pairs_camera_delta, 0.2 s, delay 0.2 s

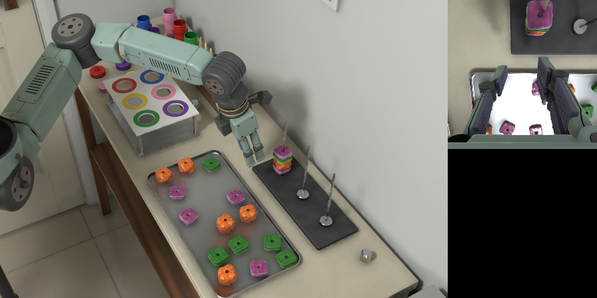R 56 2 1344, 23 60 76, 48 61 -63, 44. Base. Camera 1049, -1 -71 -70

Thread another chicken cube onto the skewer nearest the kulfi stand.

position x=-101 y=+14 z=+12 rotation rx=-0.2 ry=-0.3 rz=+0.2 | base forward=+0 left=+0 turn_left=+0.0
